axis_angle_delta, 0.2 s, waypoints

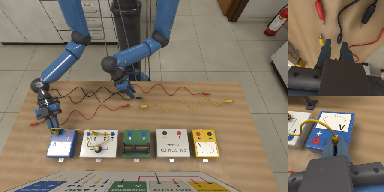R 557 -316 866, 81 31 -49, 36 -93 0, 11. L 345 45 862, 13 40 -91, -99 5 -12, 23. Base. Camera 754 112 1577, -48 0 -88, -1 100 0

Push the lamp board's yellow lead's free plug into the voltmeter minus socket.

right position: 0.1 -0.1 -0.1; rotation: -0.70 0.21 -0.68 0.5; gripper: 0.0
left position: -0.1 0.0 0.0
base: 0.0 0.0 0.0
